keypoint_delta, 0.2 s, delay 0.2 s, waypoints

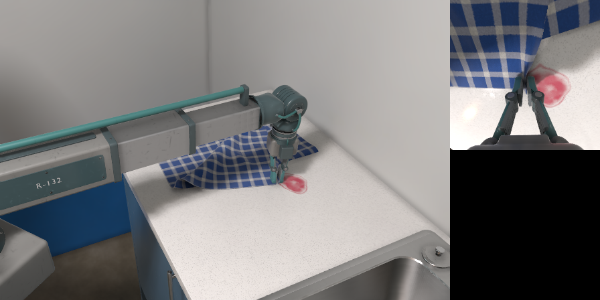R 146 800 1008, -5 100 -1, 98 6 18, 7. Base. Camera 1726, 0 58 82, 100 -1 0

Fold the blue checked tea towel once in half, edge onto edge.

R494494500505500501495500499 B500500500
